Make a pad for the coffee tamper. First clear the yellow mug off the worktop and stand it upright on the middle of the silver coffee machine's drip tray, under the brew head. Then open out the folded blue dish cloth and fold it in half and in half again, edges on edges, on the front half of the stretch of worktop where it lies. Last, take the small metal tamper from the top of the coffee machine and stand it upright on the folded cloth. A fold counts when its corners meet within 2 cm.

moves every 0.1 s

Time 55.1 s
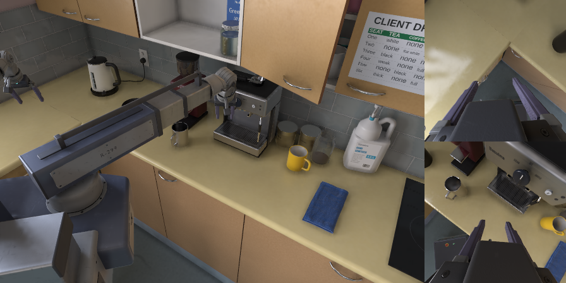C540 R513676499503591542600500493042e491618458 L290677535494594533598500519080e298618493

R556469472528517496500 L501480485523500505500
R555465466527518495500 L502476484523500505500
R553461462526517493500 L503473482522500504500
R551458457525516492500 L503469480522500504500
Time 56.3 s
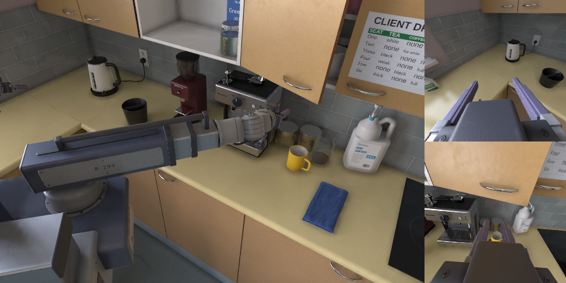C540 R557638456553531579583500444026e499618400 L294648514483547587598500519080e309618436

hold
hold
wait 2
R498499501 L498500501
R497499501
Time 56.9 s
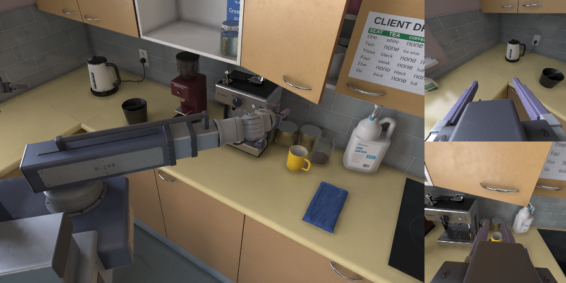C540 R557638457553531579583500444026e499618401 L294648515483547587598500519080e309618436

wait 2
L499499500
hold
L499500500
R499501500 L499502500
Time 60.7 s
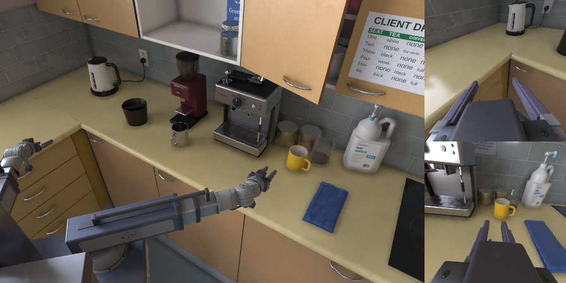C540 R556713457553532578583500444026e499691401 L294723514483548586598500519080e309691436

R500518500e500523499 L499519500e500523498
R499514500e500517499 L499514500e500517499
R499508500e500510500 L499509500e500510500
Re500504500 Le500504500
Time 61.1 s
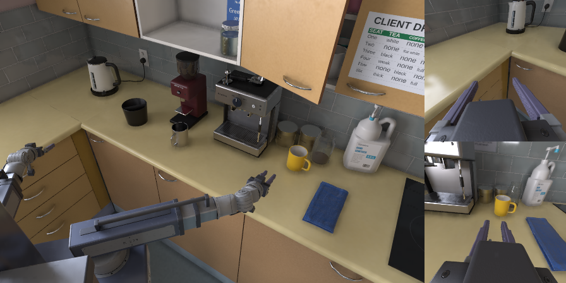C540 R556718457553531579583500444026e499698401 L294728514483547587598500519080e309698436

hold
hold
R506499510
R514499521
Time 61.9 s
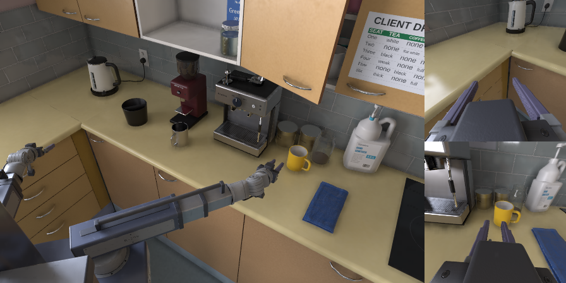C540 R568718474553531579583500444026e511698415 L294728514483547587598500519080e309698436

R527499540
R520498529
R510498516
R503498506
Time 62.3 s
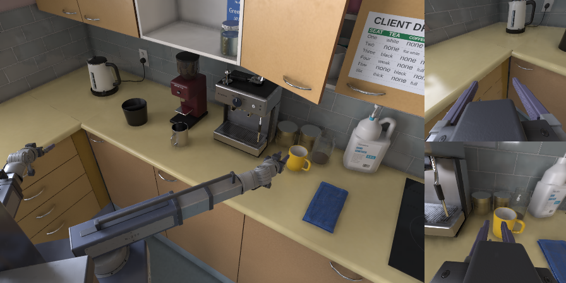C540 R577718486553531579583500444026e520698426 L294728514483547587598500519080e309698436

hold
hold
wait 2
R500498499
R500498499501499500500
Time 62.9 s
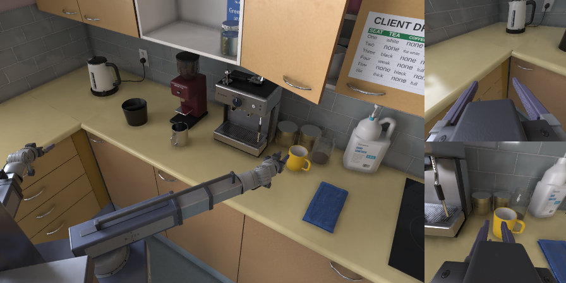C540 R577718486553531579583500444026e520698427 L294728514483547587598500519080e309698436

hold
R499499500500500500500
hold
hold
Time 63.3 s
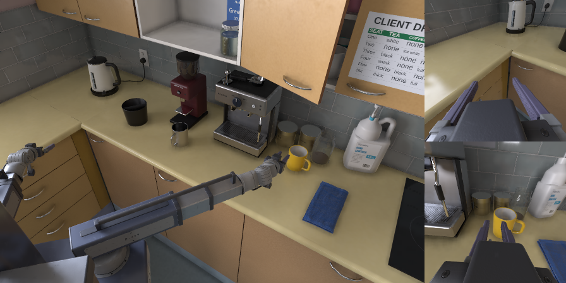C540 R577718486553531579583500444026e521698426 L294728514483547587598500519080e309698436

R503500506
R508501513499500500500
R514503522498500501500
R517505527498500501500
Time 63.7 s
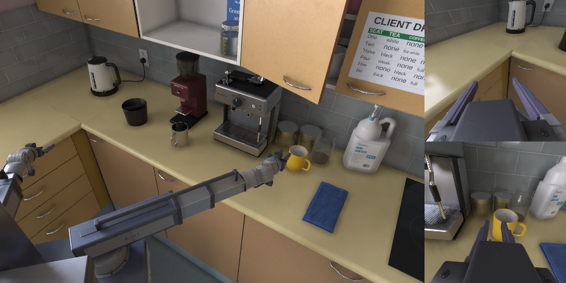C540 R579718489553532579583500444026e524698431 L294728514483547587598500519080e309698436

R519506528498500502500
R518507527497500502500
R515509524496500502500
R512510520495500503500
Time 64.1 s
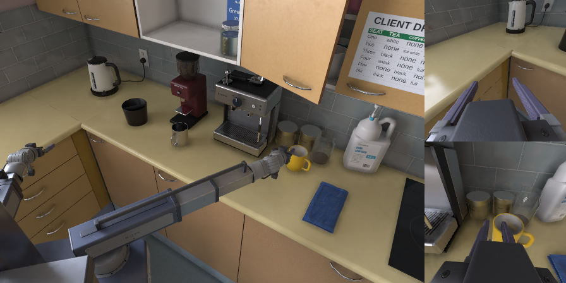C540 R587722501552537577583500444026e532698441 L294728514483547587598500519080e309698436

R510511516495500503500
R508511514495500503500
R506509510496500502500
R504506506497500502500
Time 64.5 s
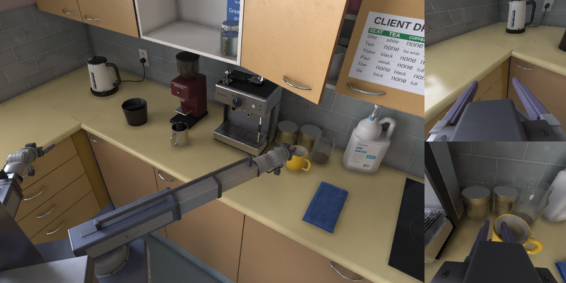C540 R591726507550544574583500444026e537698448 L294728514483547587598500519080e309698436

hold
R500500501
hold
R499499500500500500474
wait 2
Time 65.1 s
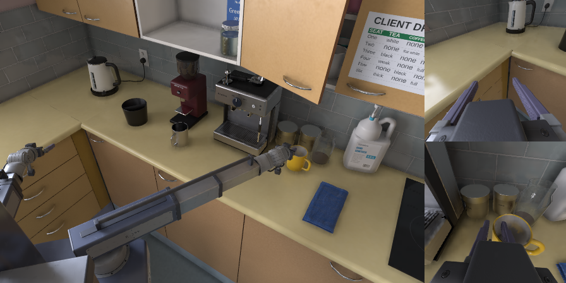C540 R591727508549546574583500444026e538698449 L294728514483547587598500519080e309698436

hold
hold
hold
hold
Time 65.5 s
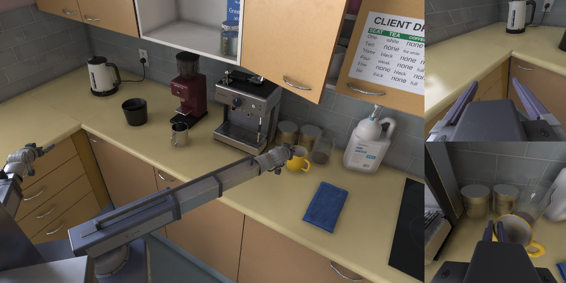C540 R591727508550546574583500444009e538698449 L294728514483547587598500519080e309698436

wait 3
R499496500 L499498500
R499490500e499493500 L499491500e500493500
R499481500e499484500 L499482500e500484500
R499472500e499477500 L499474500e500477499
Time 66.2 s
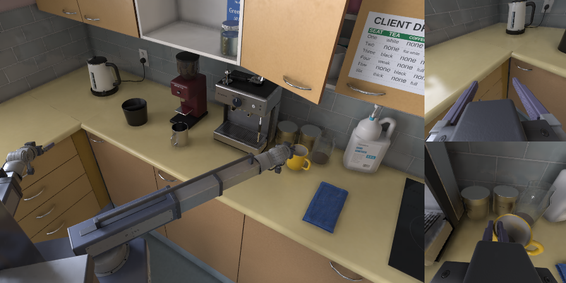C540 R591725508549546574583500444009e538695449 L294725515483547587598500519080e309695436

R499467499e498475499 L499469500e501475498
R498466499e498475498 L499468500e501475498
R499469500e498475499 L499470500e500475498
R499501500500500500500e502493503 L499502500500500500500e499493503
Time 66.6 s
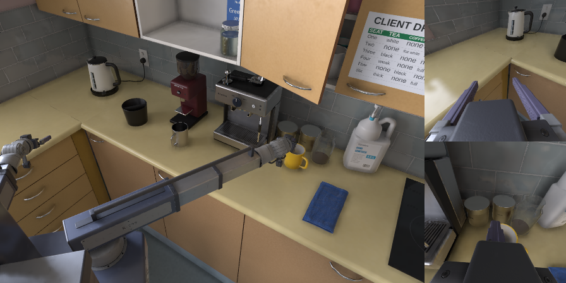C540 R591715508550544574583500444000e538685448 L294715515483546587598500519080e309685435

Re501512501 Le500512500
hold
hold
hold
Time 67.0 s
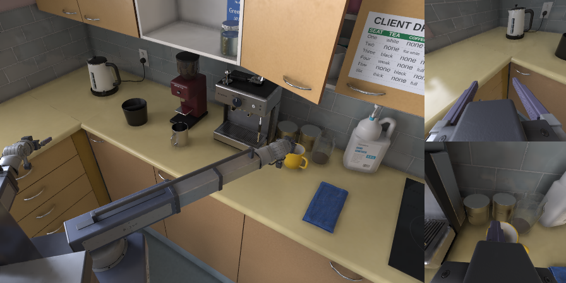C540 R591717508550545574583500444000e538689449 L294717515483546587598500519080e309689435

R500498493500502500526
R502500486499505501500
R504501476499509501500
R504502470498512501500
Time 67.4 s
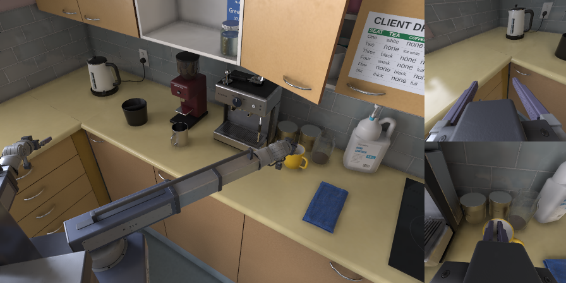C540 R592717504553545572581500441007e536688446 L294717515483546587598500519080e309688435

R504503467498513501500
R505503466498513502500
R505503466499513502500
R505502467499513502500
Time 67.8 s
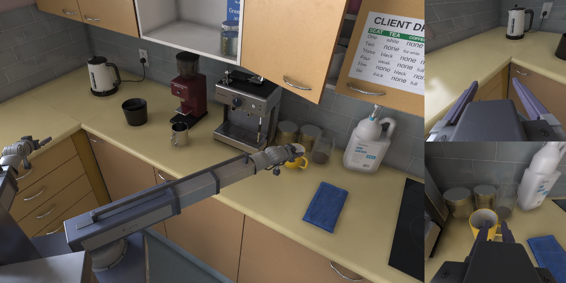C540 R594719490564548560568500427026e532688441 L294717515483546587598500519080e309688435

R503502472498510501500
R503501479498508501500
R501500489
R500499496
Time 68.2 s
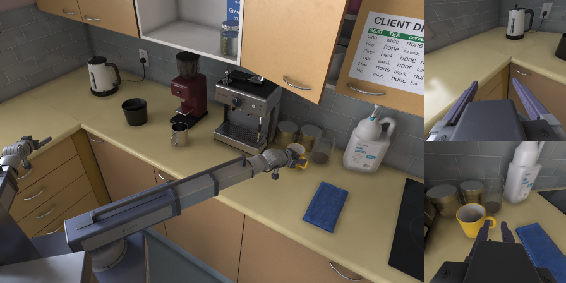C540 R596720481570550551559500419026e530688437 L294717515483546587598500519080e309688435

hold
R499498500500500500500
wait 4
R499498501
hold
hold
hold
R499501500 L499501500
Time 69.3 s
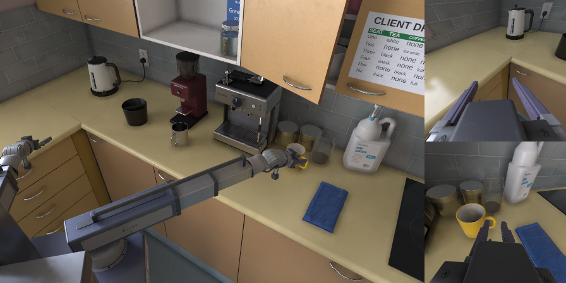C540 R596720481570550551559500419026e530688438 L294717515483546587598500519080e309688435

R499507500e500508500 L499508500e500508500
R499516500e500517500 L499517500e500517500
R499524500e500523501 L499525500e500523501
R499529500e501525501 L499530500e500525502
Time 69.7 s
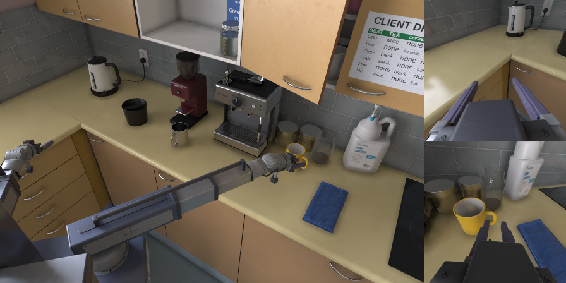C540 R596727481570550551559500419026e530694438 L294724515483546587598500519080e309694436

R499529500e502525501 L499531500e500525502
R499527500e501525501 L499529500e500525501
R499524500e500524500 L499525500e500524500
R499519500e498523499 L499519500e500523498
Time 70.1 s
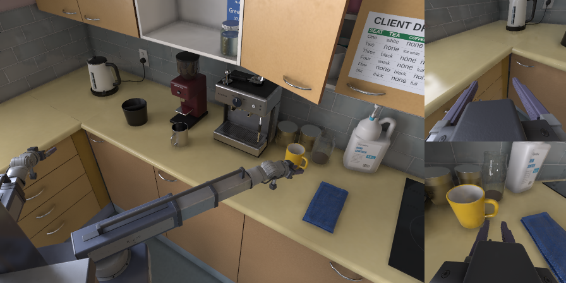C540 R596736481569551551559500419026e530704438 L294733515483547587598500519080e309704436

Re499514499 L499511500e500514498
Le500505499
hold
hold
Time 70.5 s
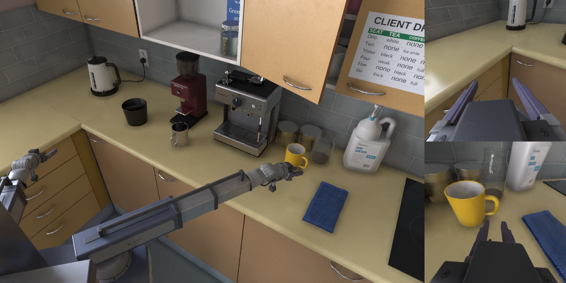C540 R596739481570550551559500419026e530707438 L294736515483546587598500519080e309707436

hold
R504499503
R510499507
R517499512
R520499515
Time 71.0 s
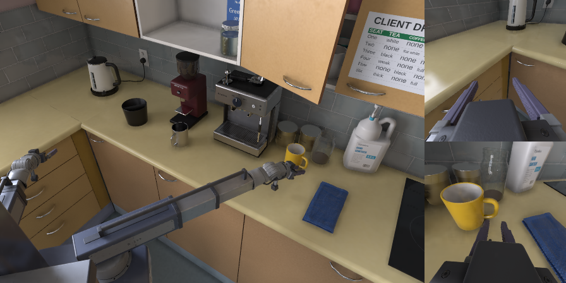C540 R599739484570550551559500419026e533707440 L294736515483546587598500519080e309707436

R520499514
R517498512
R513498510
R510498508
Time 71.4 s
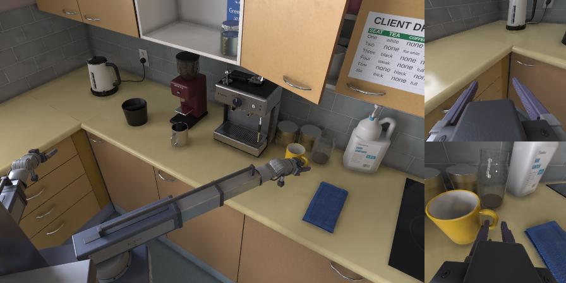C540 R606739488570550551559500419026e540707445 L294736515483546587598500519080e309707436

R507498506
R505499504
hold
hold
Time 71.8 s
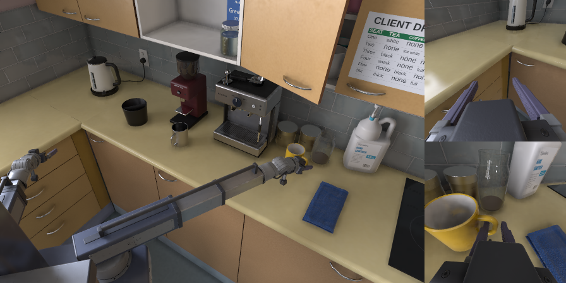C540 R609739491570550551559500419026e543707447 L294736515483546587598500519080e309707436

R499498500500501500474
hold
hold
hold
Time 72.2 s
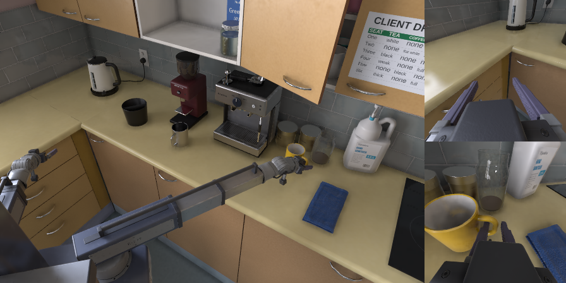C540 R609739491570550550558500419024e543707447 L294736515483546587598500519080e309707436

hold
hold
hold
hold
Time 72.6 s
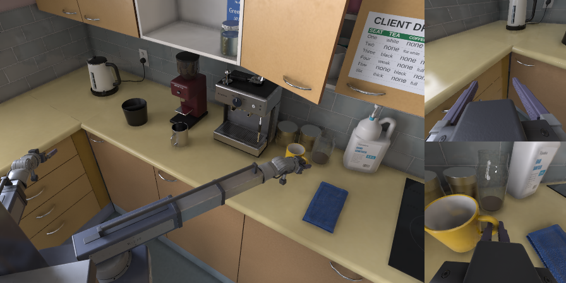C540 R609739491570550551558501419011e543707447 L294736515483546587598500519080e309707436

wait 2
R500497500 L500498500
R500490500e500493500 L500492500e500493499
R500481500e500484500 L499483500e500484499
R499472500e499477499 L499474500e500477499
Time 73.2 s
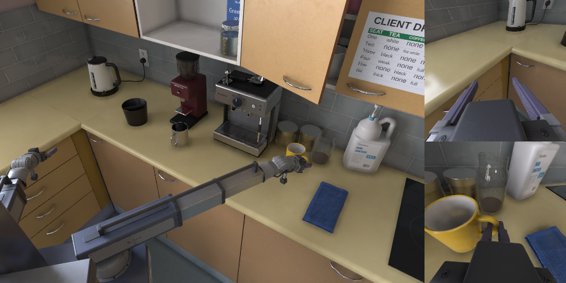C540 R609738491570550550559500419011e543705447 L294735515483546587598500519080e309705436

R498465500501500500500e498475498 L498468499e500475498
R498465500e498475497 L499468499e500475497
R498468500e499476498 L499470499e500476498
R498471500500500502500e500475499 L499473500e500475500
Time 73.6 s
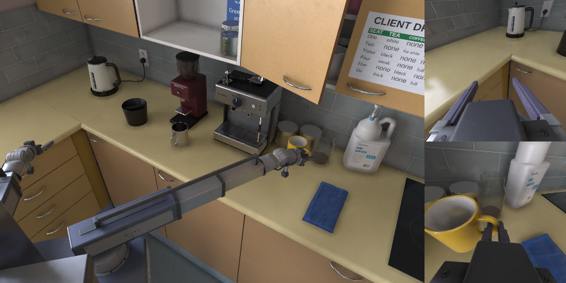C540 R609725491571548551559499419011e542694447 L294722515483544588598500519080e309694435

R498477500e502476500 L499479500e499476502
R499485500e502484500 L498488500e499484502
hold
hold
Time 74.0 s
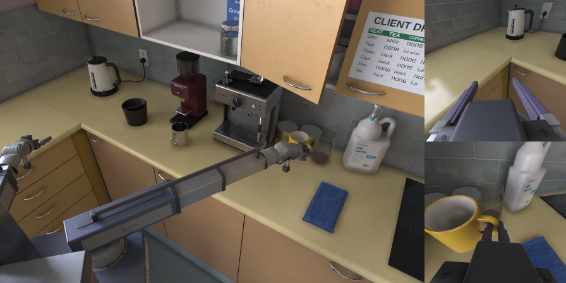C540 R609719491570550551559500419011e543688447 L294717515483546587598500519080e309688435

L499500500
hold
R498497499
R495497498
R487497496
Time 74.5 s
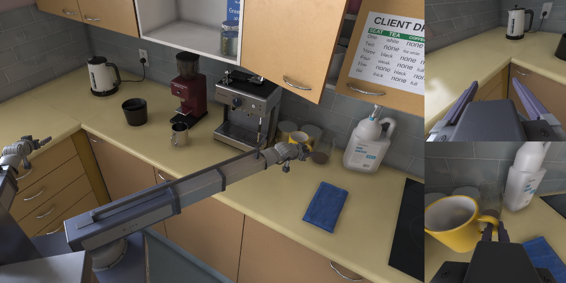C540 R609720491570550551559500419011e542688447 L294717515483546587598500519080e309688435

R476497493501501500500
R464496489501502500500
R456496486502502500500
R453496485502502500500
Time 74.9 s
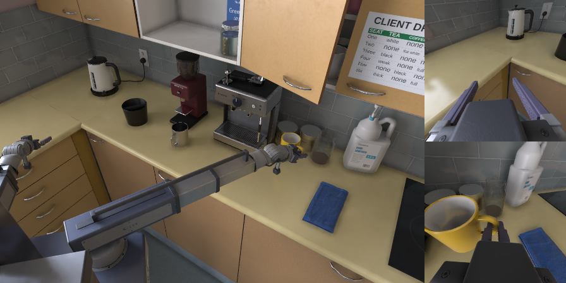C540 R597719487572549550557500418011e530688443 L294717515483546587598500519080e309688435

R454496485501503500500
R454496487501503499500
R453496491501503499500
R452496496501503500500
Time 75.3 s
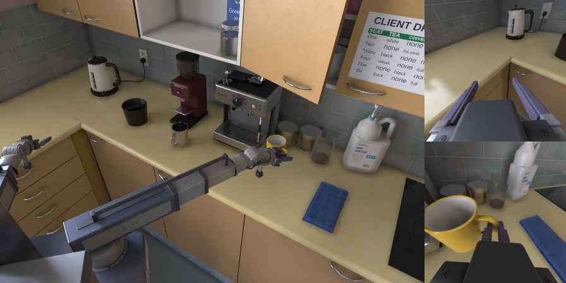C540 R582718482574548548554500416011e512688439 L294717515483546587598500519080e309688435

R451497502501504500500
R451497509501504500500
R451497514501505500500
R451498517501505500500
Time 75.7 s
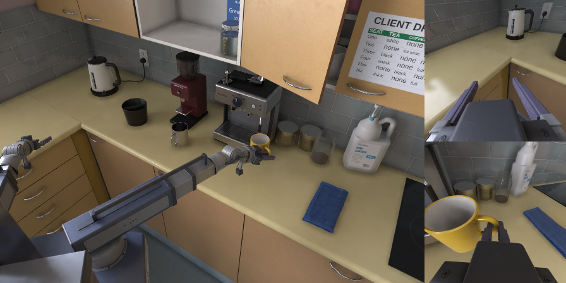C540 R563718483576547544550500413011e493688441 L294717515483546587598500519080e309688435

R452498519501505500500
R456498521501505500500
R461498525501505500500
R466498529501504501500
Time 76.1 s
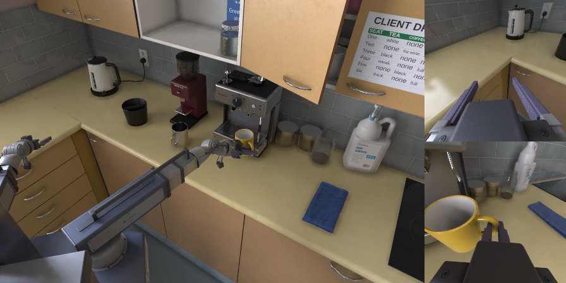C540 R543718492580547537542500409011e476688450 L294717515483546587598500519080e309688435

R473498532501504501500
R480499533501504501500
R487499534501503501500
R495499533501502501500
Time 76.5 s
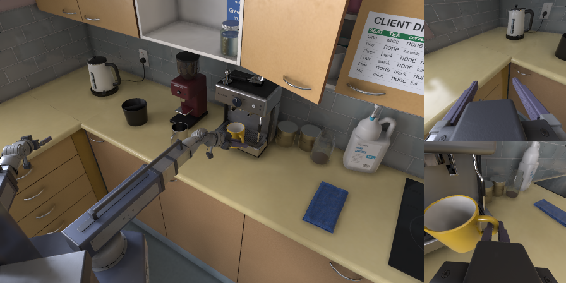C540 R535718505582547533538500407011e469688463 L294717515483546587598500519080e309688435

R503499530
R510499529
R514499527
R515500524500500501500
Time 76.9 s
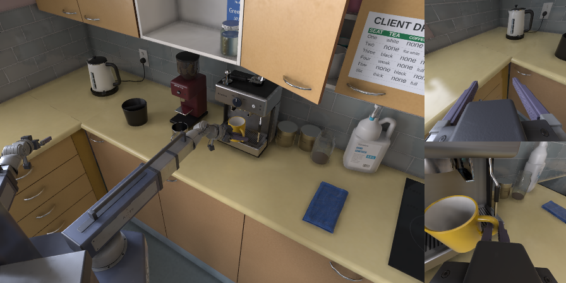C540 R538718517582547532537500407011e473688475 L294717515483546587598500519080e309688435

R513500521
R511501518500500502500
R509501515
R507501510
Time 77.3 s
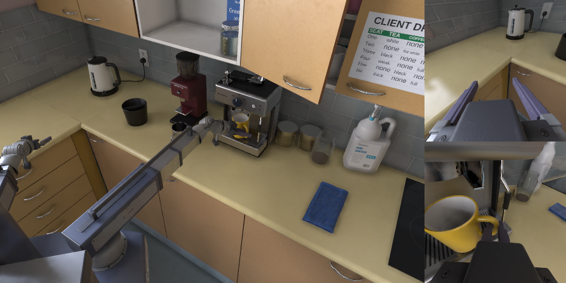C540 R543719525581549532537500407011e478688483 L294717515483546587598500519080e309688435

R504499506501500501500
R501499503
hold
hold
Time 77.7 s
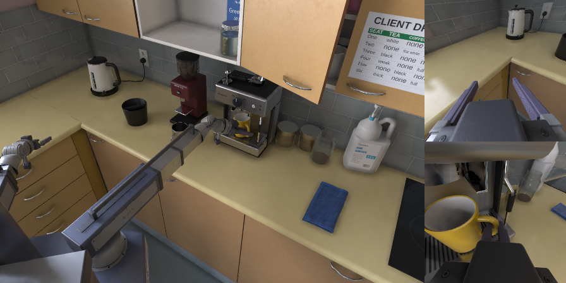C540 R544720526581550532537500407011e480688485 L294717515483546587598500519080e309688435

R499498499
hold
hold
R499498498
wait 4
R500499500 L499500499
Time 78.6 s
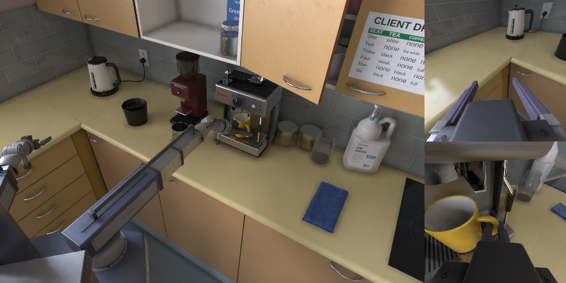C540 R544720526581550532537500407011e480688485 L294717515483546587598500519080e309688435

R499500500 L499501499
R499501500 L499502500
R499502499 L499503500
R499502499 L499503500
